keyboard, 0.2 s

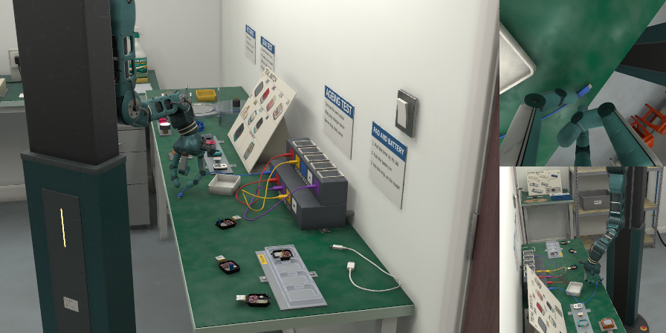R -197 739 1821, -19 94 -28, -92 -28 -29, 22, tips 0 -18 147, -18 -11 98, -16 9 153. Base. Camera 775, 0 35 94, 100 -1 0

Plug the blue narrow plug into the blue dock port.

> a4 f10 q2 x1
